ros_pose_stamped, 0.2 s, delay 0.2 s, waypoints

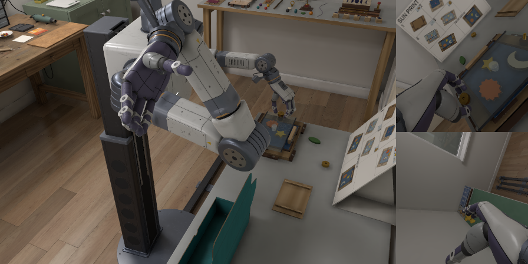R 300 -533 645, 66 -75 5, -62 -58 -53, 96, tips 15 -12 123, 21 106 124, 4 106 125, -13 107 122, -28 104 102. L 419 385 53, 0 0 -100, -93 36 0, 34, tips 15 -22 124, 24 -72 125, 6 -71 125, -10 -40 61, -22 -40 56. Base. Camera 524 -985 940, -27 76 -59, 95 31 -3
right_pose: {position: {x: 0.3003, y: -0.5331, z: 0.6448}, orientation: {x: 0.526, y: -0.446, z: 0.717, w: 0.104}}
right_gripper: {position: 0.0960}
right_thumb: {thumb_x: 0.0150, thumb_y: -0.0120, thumb_z: 0.1231}
right_index: {index_x: 0.0211, index_y: 0.1056, index_z: 0.1242}
right_middle: {middle_x: 0.0039, middle_y: 0.1063, middle_z: 0.1253}
right_ring: {ring_x: -0.0125, ring_y: 0.1067, ring_z: 0.1216}
right_little: {little_x: -0.0281, little_y: 0.1044, little_z: 0.1022}
left_pose: {position: {x: 0.4194, y: 0.3854, z: 0.0534}, orientation: {x: 0.566, y: -0.824, z: -0.002, w: 0.001}}
left_gripper: {position: 0.0343}
left_thumb: {thumb_x: 0.0152, thumb_y: -0.0223, thumb_z: 0.1244}
left_index: {index_x: 0.0237, index_y: -0.0716, index_z: 0.1253}
left_middle: {middle_x: 0.0064, middle_y: -0.0715, middle_z: 0.1254}
left_ring: {ring_x: -0.0097, ring_y: -0.0404, ring_z: 0.0614}
left_little: {little_x: -0.0215, little_y: -0.0397, little_z: 0.0556}
base: {forward: 0.0000, left: 0.0000, turn_left: 0.000}

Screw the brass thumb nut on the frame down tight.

right_pose: {position: {x: 0.3010, y: -0.5334, z: 0.6443}, orientation: {x: 0.526, y: -0.446, z: 0.717, w: 0.104}}
left_pose: {position: {x: 0.4194, y: 0.3860, z: 0.0525}, orientation: {x: 0.760, y: -0.650, z: -0.002, w: -0.002}}
left_gripper: {position: 0.0347}
left_thumb: {thumb_x: 0.0153, thumb_y: -0.0216, thumb_z: 0.1244}
left_index: {index_x: 0.0238, index_y: -0.0717, index_z: 0.1253}
left_middle: {middle_x: 0.0064, middle_y: -0.0712, middle_z: 0.1254}
left_ring: {ring_x: -0.0097, ring_y: -0.0404, ring_z: 0.0630}
left_little: {little_x: -0.0210, little_y: -0.0387, little_z: 0.0586}
base: {forward: -0.0001, left: -0.0002, turn_left: 0.000}
